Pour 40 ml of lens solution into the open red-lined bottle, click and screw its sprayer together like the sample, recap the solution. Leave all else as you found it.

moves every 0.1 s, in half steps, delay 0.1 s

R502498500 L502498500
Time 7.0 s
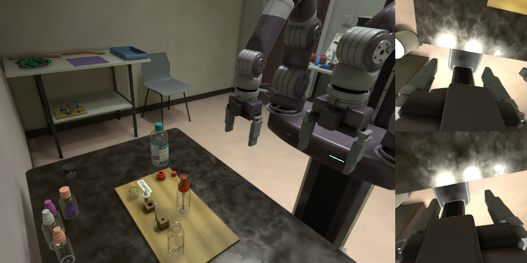C529 R540595422501600500442500582094e573485451 L573575364500600501442500581094e630483383

R502494500 L502494500
R500484500e500486500 L500484500e500486500
R500470502e498470498 L500470502e498468500
R502458502e500458500 L502458502e500458500
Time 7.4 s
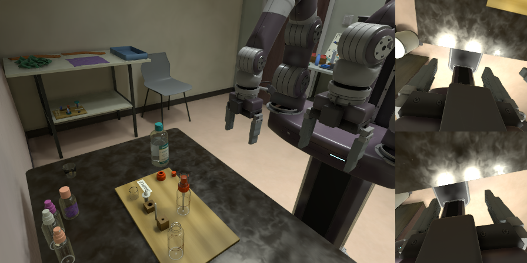C529 R540593422501600500442500582094e573484452 L573572364500600501442500581094e630482383

R502448500e506456504 L502448500e504456502
R502450500e504456504 L502450500e504458500
R500456500e500458500 L502456500e500458500
R500458500e500458500 L500458500e500460500
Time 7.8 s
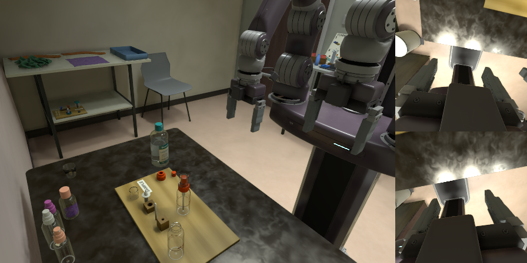C529 R540582422501600500442500582094e574474452 L573562364500600501442500581094e631472383

R500458500e500458500 L500458500e500460500
R502460502e500460500 L502460502e500460500
R502460502e500460500 L502460502e500460500
R502458500e500460500 L502458500e500460500
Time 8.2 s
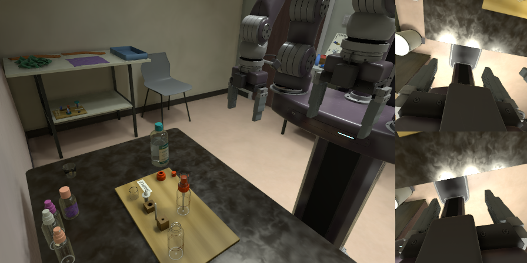C529 R540573422501600500442500582094e574465452 L573553364500600501442500581094e631463383

R502460500e498460498 L502460500e498460500
R500464500e496460496 L500464500e496460500
R500474500e492464493 L500474500e494462498
R500486500e494480496 L502488500e496478498
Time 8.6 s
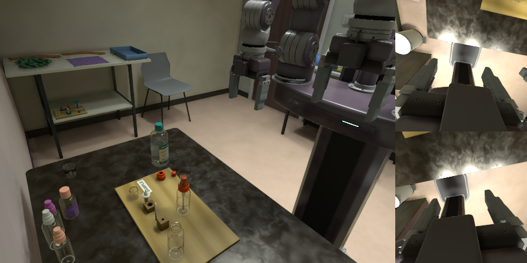C529 R540565422501600500442500582094e573456452 L573544364500600501442500581094e631454383

L502496500
hold
hold
hold
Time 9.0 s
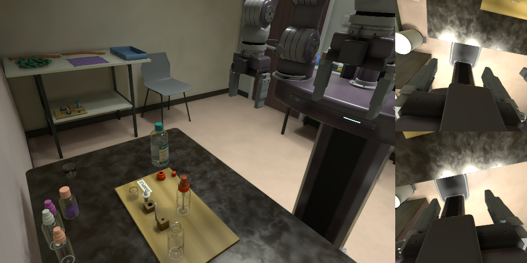C529 R540564422501600500442500582094e572454451 L573544364501600501442500581094e630452383

hold
B501495498
B502486495
B504475491
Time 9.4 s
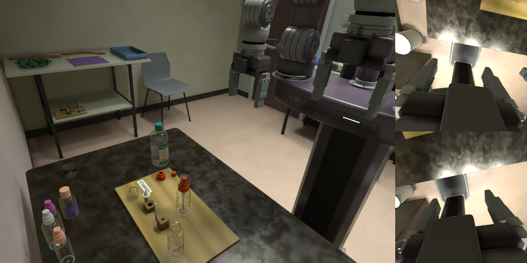C529 R539564423500600501443500582094e572454452 L572544365500600501442499582094e629452383

B506463486
B508454483
B509447480
B510441478
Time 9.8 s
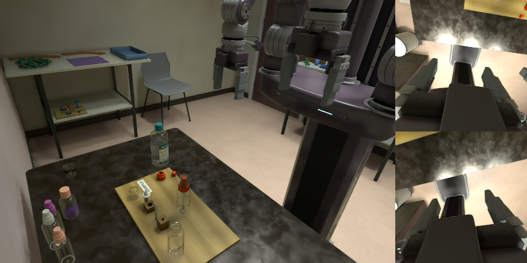C529 R526564440501600500446500584094e562454465 L557544380500600501446500584094e617452394

B510437477
L500498504 B510436477
B510438477
B509442478
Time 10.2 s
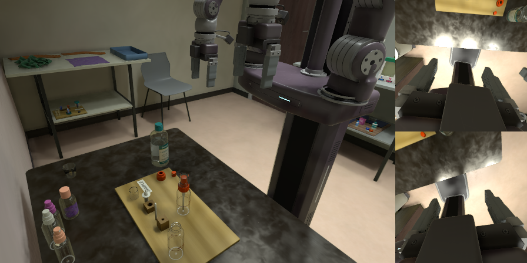C529 R507564467501600500452500588094e545454489 L533544406501600501452500588094e595452415

B508447480
B508454483
B507463486
B504475490
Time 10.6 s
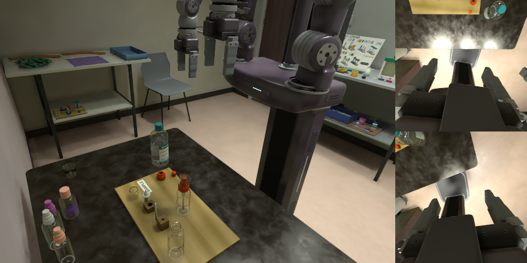C529 R493564491501600500457500591094e532454511 L516544428501600500457500590094e577452434

B502486495
hold
hold
hold
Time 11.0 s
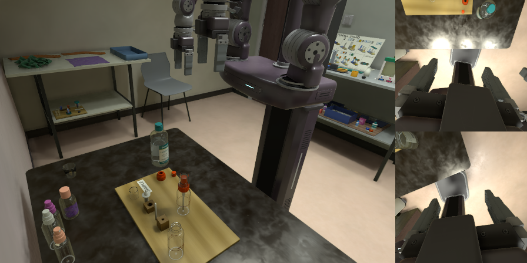C529 R491564496501600500459500591094e529454518 L513544432501600501458500591094e572452440

R500500502
hold
hold
hold
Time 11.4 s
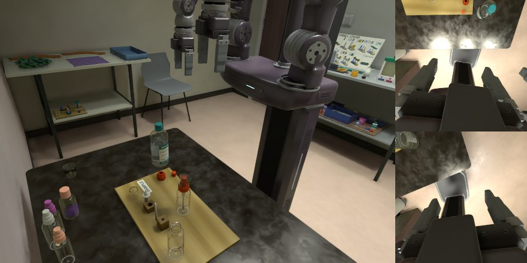C529 R491564496501600500459500591094e529454518 L513544432501600501458500591094e572452440

hold
R499508492498496506496 L499506488500500500460
R495520482493492512500 L496518474500500500460
R490536467489486519500 L491532451500500500462
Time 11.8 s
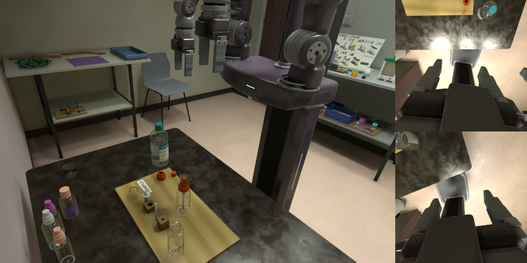C529 R491566494498600499457500590090e528454518 L512545430501600501458500591061e571452440

R483550453482480527500 L489546431500502500500
R480566436476476534500 L484558413500504502500
R479574430473474540500 L481564404498506502500
R479574426469472542500 L483568399498510500500
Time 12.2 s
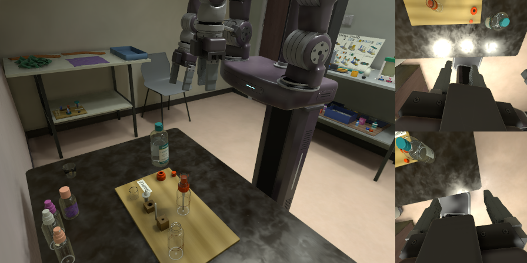C529 R486579483478596483443501582090e523459511 L509556415500600502460499592038e562455434

R481572423465472540500 L483570399498512500500
R483570423459470535500 L483568399496514502500
R487570425458470533500 L483568399496516502500
R489570427456468531500 L481568400498516502500
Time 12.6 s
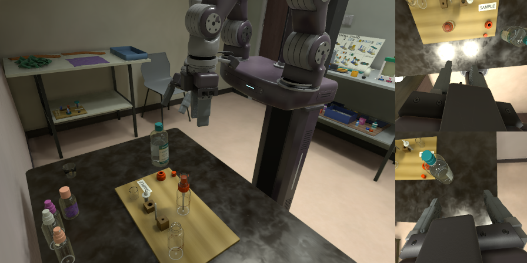C529 R481595466460579454427502568090e509477497 L505571392501600502469499595038e548464420

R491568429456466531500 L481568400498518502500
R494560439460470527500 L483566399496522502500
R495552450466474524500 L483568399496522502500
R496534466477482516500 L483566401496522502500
